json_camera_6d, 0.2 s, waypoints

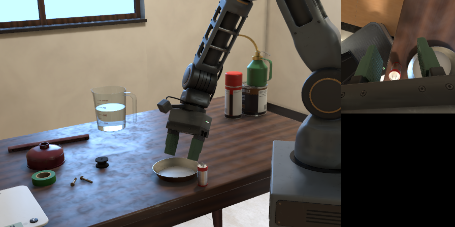R 28 97 1066, -24 96 -10, -83 -15 54, 56. Camera 521, -2 -95 -30
{"arm": {"position": [0.028, 0.097, 1.066], "rotation": [-0.505, -0.216, -0.836, -0.829, -0.149, 0.539], "gripper": 0.056}}

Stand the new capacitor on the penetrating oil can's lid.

{"arm": {"position": [0.039, 0.094, 1.075], "rotation": [-0.505, -0.216, -0.836, -0.829, -0.149, 0.539], "gripper": 0.056}}
